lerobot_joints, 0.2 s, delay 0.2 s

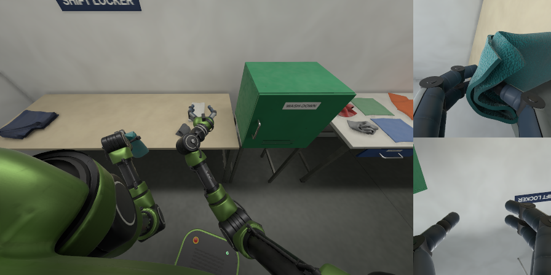R joints -54 27 98 -76 -74 -39, 614 218 1262, 91 42 -5, -42 91 0, 64, tips 0 -41 145, 12 40 147, -12 40 147. L joints 48 4 126 -1 -100 2, 436 623 1101, 60 72 -35, -22 -27 -94, 5, tips 0 10 142, 12 -13 145, -12 -12 145. Torso joints 688. Base. Head 18 50. Camera 107 26 1689, 61 20 -77, 31 -95 0
{"right_j1.pos": -53.7, "right_j2.pos": 26.8, "right_j3.pos": 97.6, "right_j4.pos": -75.9, "right_j5.pos": -74.2, "right_j6.pos": -38.8, "right_grip.pos": 51, "right_thumb_x.pos": 0.0, "right_thumb_y.pos": -41.1, "right_thumb_z.pos": 145.4, "right_index_x.pos": 11.5, "right_index_y.pos": 39.9, "right_index_z.pos": 146.6, "right_middle_x.pos": -11.5, "right_middle_y.pos": 39.8, "right_middle_z.pos": 146.7, "left_j1.pos": 48.0, "left_j2.pos": 3.8, "left_j3.pos": 125.8, "left_j4.pos": -0.7, "left_j5.pos": -100.0, "left_j6.pos": 1.7, "left_grip.pos": 4, "left_thumb_x.pos": 0.0, "left_thumb_y.pos": 10.1, "left_thumb_z.pos": 142.5, "left_index_x.pos": 11.5, "left_index_y.pos": -12.5, "left_index_z.pos": 145.4, "left_middle_x.pos": -11.5, "left_middle_y.pos": -12.2, "left_middle_z.pos": 145.0, "t1.pos": 687.8, "forward.pos": 0.0, "left.pos": 0.0, "turn_left.pos": 0.0, "pan.pos": 18.0, "tilt.pos": 50.1}

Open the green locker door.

{"right_j1.pos": -53.8, "right_j2.pos": 26.9, "right_j3.pos": 97.5, "right_j4.pos": -75.9, "right_j5.pos": -74.3, "right_j6.pos": -38.7, "right_grip.pos": 51, "right_thumb_x.pos": 0.0, "right_thumb_y.pos": -40.6, "right_thumb_z.pos": 145.4, "right_index_x.pos": 11.5, "right_index_y.pos": 39.6, "right_index_z.pos": 146.7, "right_middle_x.pos": -11.5, "right_middle_y.pos": 40.2, "right_middle_z.pos": 146.7, "left_j1.pos": 48.0, "left_j2.pos": 3.8, "left_j3.pos": 125.7, "left_j4.pos": -0.6, "left_j5.pos": -100.0, "left_j6.pos": 1.6, "left_grip.pos": 0, "left_thumb_x.pos": 0.0, "left_thumb_y.pos": 2.1, "left_thumb_z.pos": 139.2, "left_index_x.pos": 11.5, "left_index_y.pos": -4.3, "left_index_z.pos": 142.1, "left_middle_x.pos": -11.5, "left_middle_y.pos": -5.1, "left_middle_z.pos": 142.2, "t1.pos": 687.8, "forward.pos": 1.1, "left.pos": -111.6, "turn_left.pos": -2.4, "pan.pos": 18.1, "tilt.pos": 50.1}
